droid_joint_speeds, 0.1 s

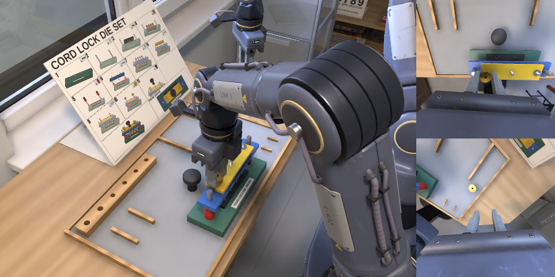R joints 4 24 -1 83 -21 72 -43, 498 -307 161, 0 0 -100, 70 -71 0, 28. L joints -34 25 -5 105 -18 60 34, 395 60 134, 0 0 -100, -9 -100 0, 27. Torso joints 425. Base. Camera 147 561 740, 35 -65 -67, -88 -47 0

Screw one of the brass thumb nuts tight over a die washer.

[0.00, 0.00, 0.00, 0.00, 0.00, 0.00, 0.00, 0.75, 0.42, -0.03, 0.46, 0.02, -0.16, 0.00, -2.14, 0.99, 0.000, 0.000, 0.000, 0.00]
